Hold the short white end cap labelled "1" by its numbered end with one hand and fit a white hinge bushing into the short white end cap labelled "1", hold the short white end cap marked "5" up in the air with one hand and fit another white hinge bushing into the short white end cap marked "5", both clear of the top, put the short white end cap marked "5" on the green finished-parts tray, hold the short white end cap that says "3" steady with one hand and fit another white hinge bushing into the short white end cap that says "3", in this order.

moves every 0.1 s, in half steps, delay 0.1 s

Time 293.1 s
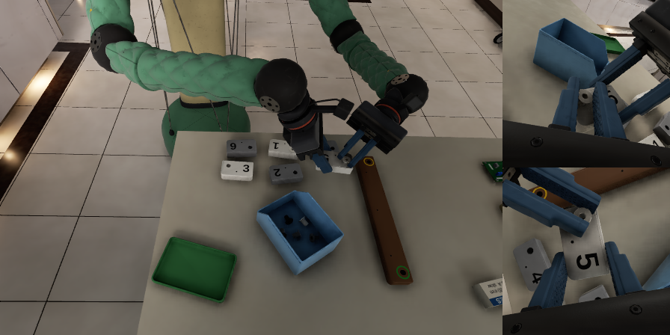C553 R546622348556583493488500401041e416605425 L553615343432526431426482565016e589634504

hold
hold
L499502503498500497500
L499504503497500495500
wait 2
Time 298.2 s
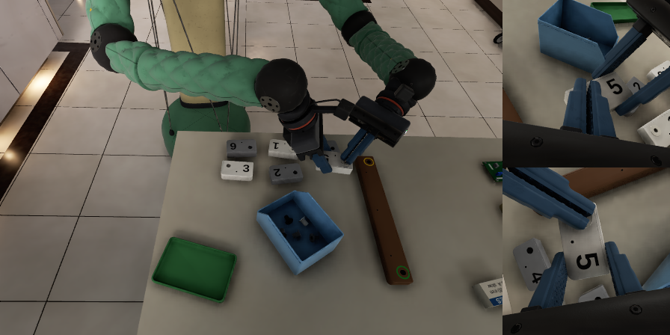C553 R546622348555583493488500401041e416605425 L553616344438547437428500570003e596625501

L498486504
L500478504
L505470509
L512468516
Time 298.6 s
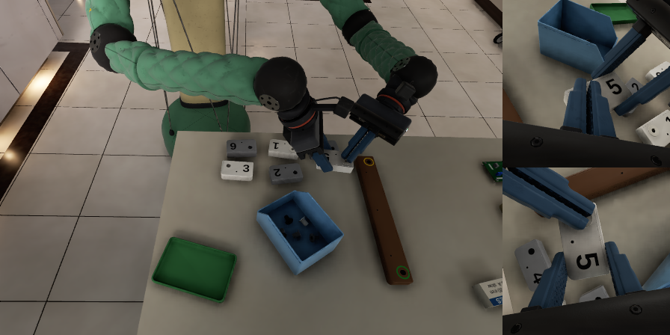C553 R546621348556582493488500401041e415605425 L553614345438547437428500570003e597624501

L517470520
L512480516
L503488510
L498494504
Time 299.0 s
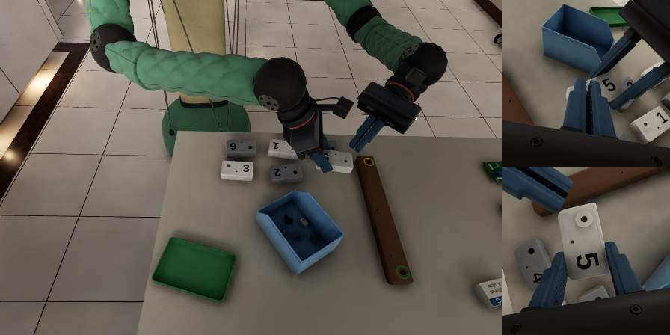C553 R546621348556582493488500401041e415605425 L557609348439547437428500570003e600621503

hold
hold
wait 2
L499496503
hold
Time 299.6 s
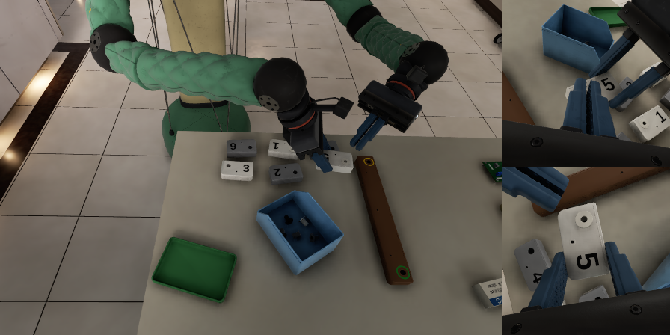C553 R546621348556582493488500401041e415605425 L557609348438547437428500570003e600621503

hold
hold
R476484486499502498500 L498496504
R453470467499504498500
R429458451502504499500e481478483
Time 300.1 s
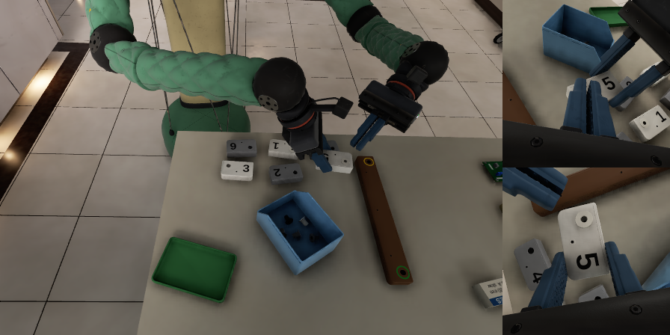C553 R544620347557582492487500401041e414605425 L557609348438547437428500570003e600621503

R421454445502504499500e480474482
R414456437500506500500e474472480 L498496501
R413460435498506501500
R412470438500506500500
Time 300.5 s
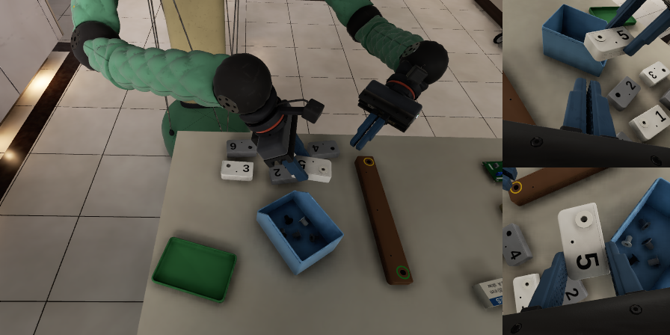C553 R528612334557582491484500401041e405601421 L557609348438547437428500570003e600621503

R407476434500508500500
R408488436500508500500
R408500436500506500500e482480490
R410516435499506498500e487488494
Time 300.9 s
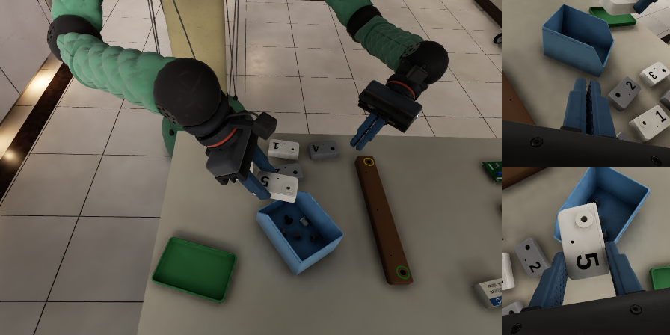C553 R509608320556582488478500402041e396596417 L557609348438547437428500570003e600621503

R411530436499506498500e488490495 L499498503
R415538439500506500500e494490497
R416546440500506500500e497488495
R421552445499506498500
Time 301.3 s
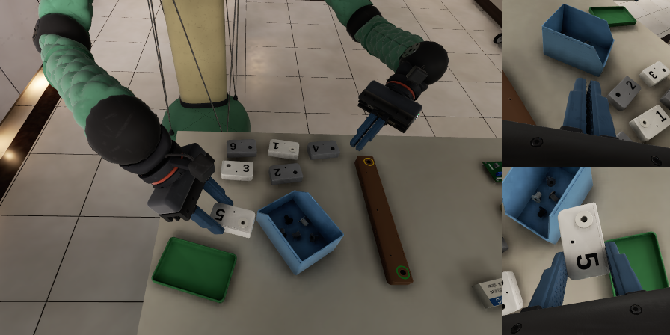C553 R491614306556582486475501403041e389596417 L557609348438547437428500570003e600622503

R426554449497506499500
R450554467
R475548485500504500500
R492528498
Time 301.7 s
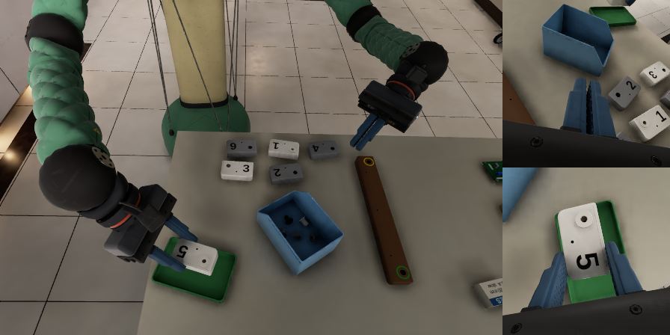C553 R476626295556581484471500404041e386596416 L557609348438547437428500570003e600622503

R497508502
hold
hold
R498510504
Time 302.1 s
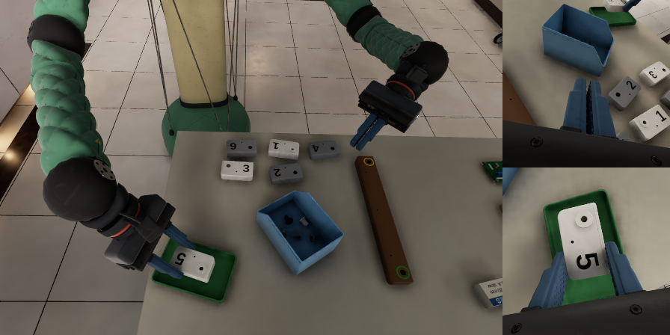C553 R475630295556581483470500405041e386597417 L557609348438547437428500570003e600622503

R499524505
R500526507 L498496501
R499518505498500501500
R498514504
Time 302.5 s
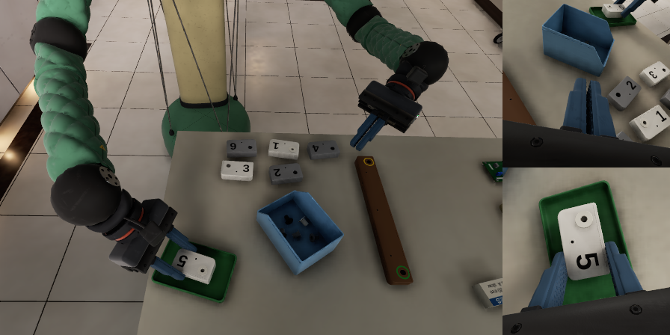C553 R476635295556581483470500405041e386599418 L557609348438547437428500570003e600622503

R497510502
hold
hold
hold
R499496503500500500511 L498496501500500500522
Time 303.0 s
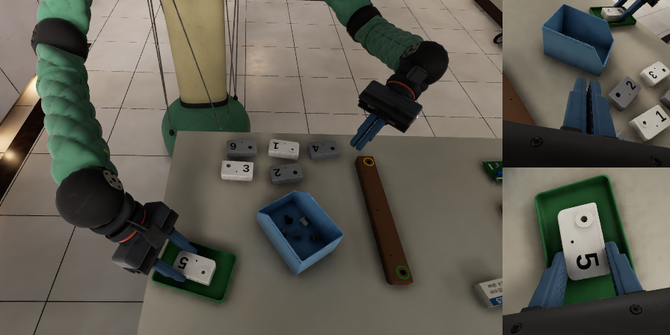C553 R475637295555582482470500405041e386599418 L557609348438547437428500570003e600622503

hold
hold
R497496502 L498496504
R490484506503502498500 L492498498504500495500
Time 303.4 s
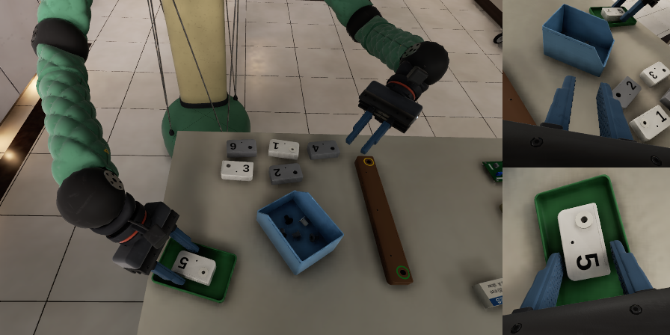C553 R476638295555582483470500405052e386599418 L557609348438547437428500570025e600622503

R481460511509510499500 L485502486509500488500
R472450519519524500500e501488495 L474504476517502478500
R469456526533542501500 L467506468525502471500
R470472532542554501500 L467508464527502468500
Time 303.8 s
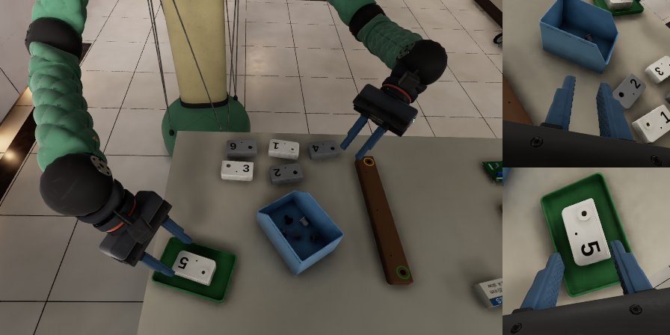C553 R471631298553583484459509409052e383599418 L553610344444559442429501570025e600617497

R473482532546562503500 L466510462529502467500
R474490534544564504500 L466508462529504467500
R475490533542562505500 L466506462530504468500
R474490531541564506500e520500498 L465506465530502468500
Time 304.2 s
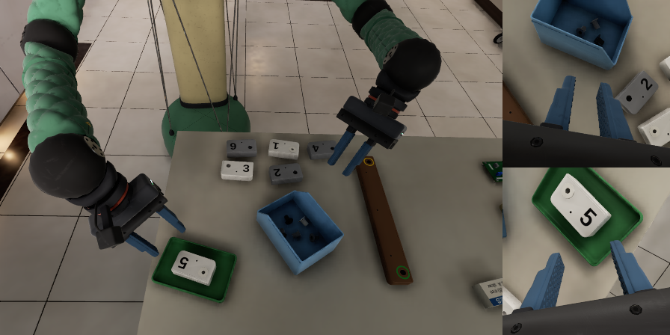C553 R466628304545589490424533444052e379600419 L546613335459581459431503573025e596606480

R477488532539564507500 L465504465529502467500
R478490534537564508500 L467504464529504467500
R475490533538566510500 L466502462530504468500
R474494531537568511500 L466504467530504468500
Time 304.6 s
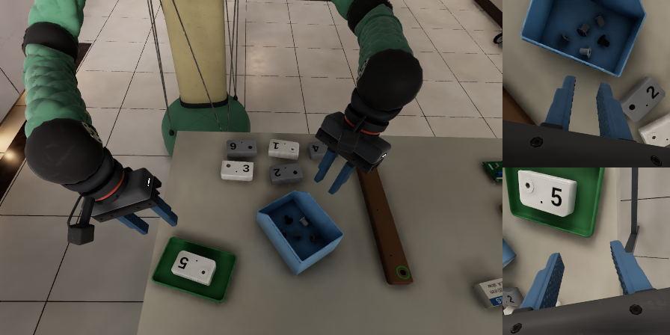C553 R461626311537593496407537496052e378603420 L540616327479596479434502575025e584593461

R477492532533568513500e523502500 L466504467530504468500
R475490533531568514500e526504501 L471506471526504473500
R477490532531568514500 L478514478520502479500
R476490530528568516500e509490495 L488516491511500487500
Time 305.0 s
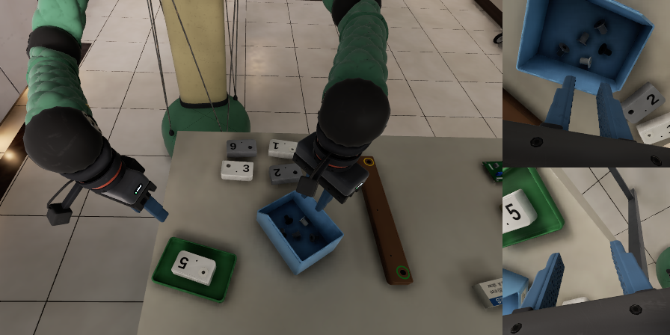C553 R457625317528596503416523549052e379606421 L534618320499600500436500577025e568581444

R477490532526566517500e494480490 L495506499503500494500
R480490528521558516500e485472486
R484492521516544511500e486470485
R489494513511528507500e496472486
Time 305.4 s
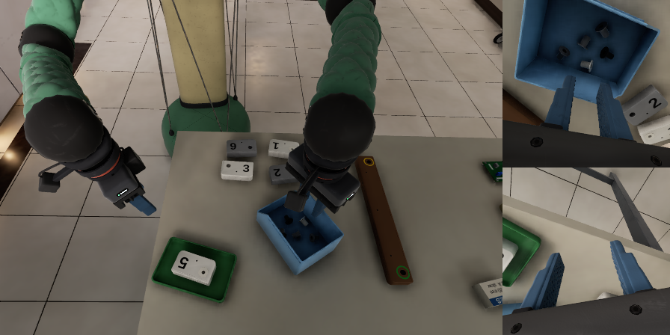C553 R452624323520598509445504584052e375604421 L533619319504600503436500577025e562578440

L497498502
R499496503
hold
hold
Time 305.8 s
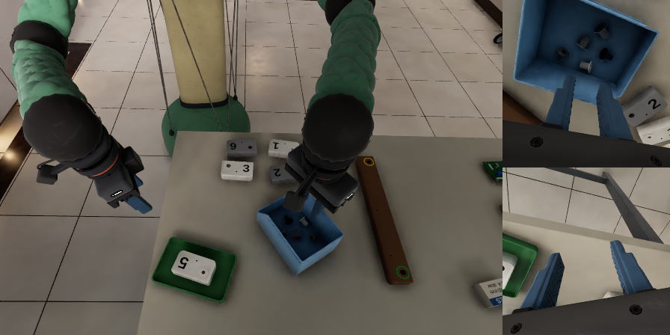C553 R451624324519598511453500588052e372602420 L532620319504600503436500577025e562579440

hold
hold
R499498503
R500498504
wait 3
L499516503
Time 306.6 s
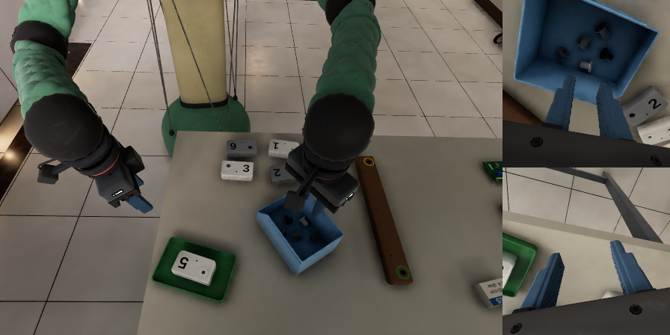C553 R452624324519598511452500588052e372602420 L532620319504600503436500577025e562579441

L500538504501500502500e466518490
L501552506
L501554506
L501548506
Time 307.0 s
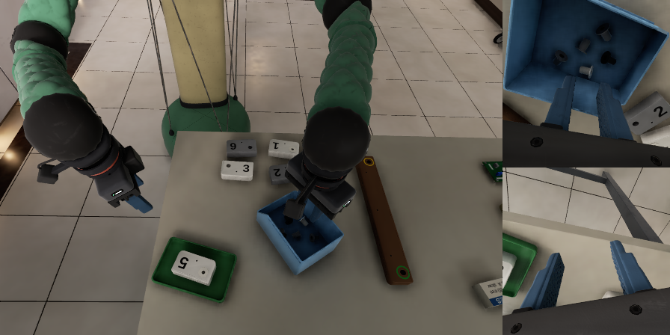C553 R452624324519598511453500588052e372602420 L533627319503600503436499577025e561582441

L499542505500500500500
R499496503 L499534505
L499522503
L499510503
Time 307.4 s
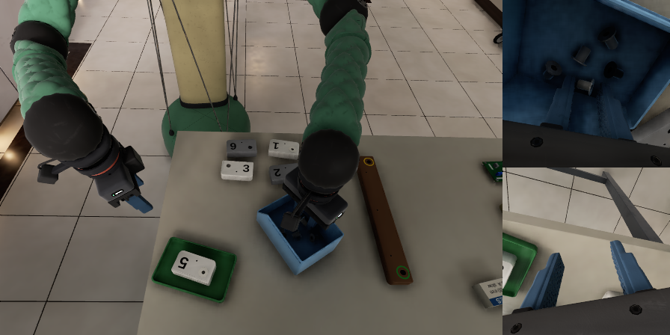C553 R452624324519598511453500588052e372602420 L533637320503600504436499577025e561586442

hold
hold
hold
L499496503500500500497
hold
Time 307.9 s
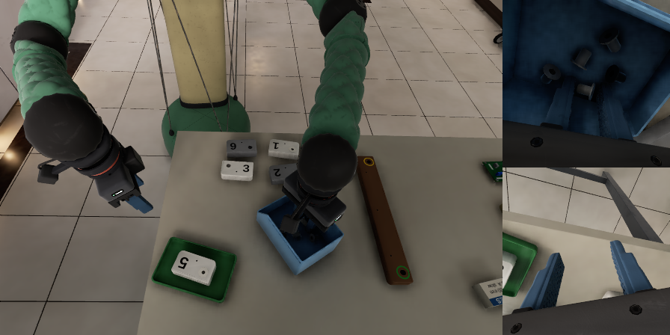C553 R452624324519598511452500588052e372602420 L533639320503600503436499577025e560587443

hold
L497496502500500500497
hold
L499496503500500500497
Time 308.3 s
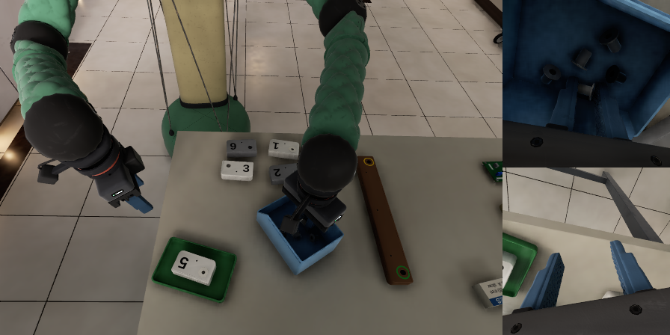C553 R452624324519598511452500588052e372602420 L533639320503600504436499577019e560587442

hold
L499496503500500500497
hold
L498496504500500500497
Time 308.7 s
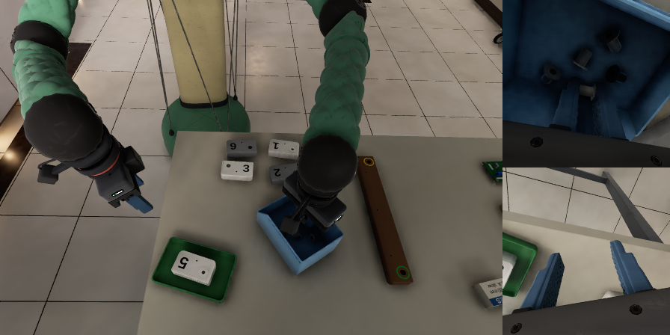C553 R452624324519598511452500588052e372602420 L533639320503600504436499577016e560587442

L497480502500500500497
L496452500500500500497
L492428495500500500497
L485414490500498500500
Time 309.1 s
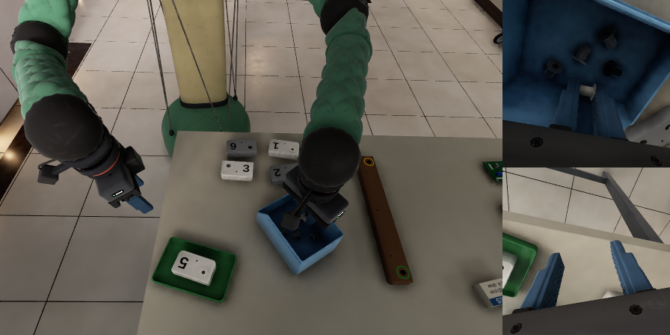C553 R452624324519598511452500588052e372602420 L533633319503600504436499577015e561585442

L465420495500484500500e454468469
L439438506497462499500e451490473
L415464518498440501500e448510479
L401482526500426500500e442524485
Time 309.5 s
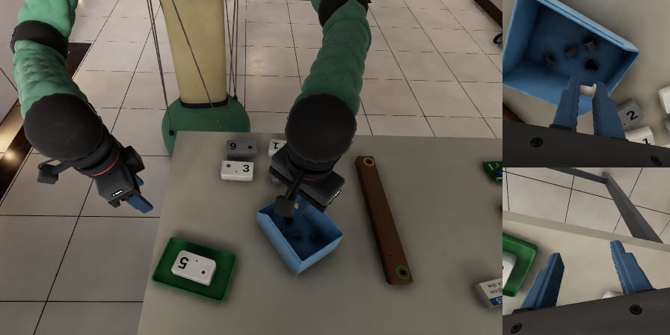C553 R452624324519598511452500588052e372602420 L524618319502600503423500563015e558580439

L398504532500420500500
L398516532500420500500
L401528533500420500500
L403536532500420500500e448532494
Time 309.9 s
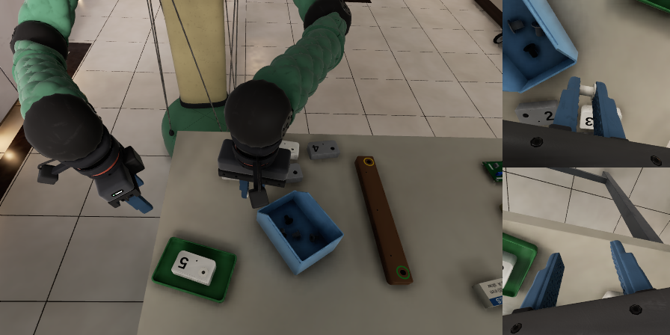C553 R452624324519598511452500588052e372602420 L502620325500600504401500511015e550588439

L412550529501430502500e451532496
L436558522501446502500
L458560516503464501500
L479556508500482500497
